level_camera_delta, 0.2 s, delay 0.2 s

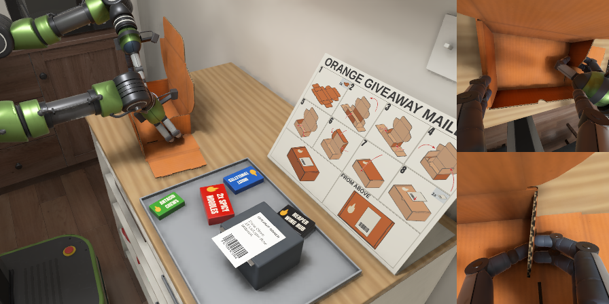R -150 618 868, 46 87 18, 39 -2 -92, 0, tips 0 -9 129, 12 10 131, -12 6 126. L -256 509 980, 16 96 -23, 35 -27 -90, 126, tips 0 75 146, 12 -74 147, -12 -75 146. Base. Camera 624, 0 62 79, 100 -1 0

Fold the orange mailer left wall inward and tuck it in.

R491499522501500499500t500506497i500495498m500499503 L492491520501500500500i500501500m500501500 B500500500
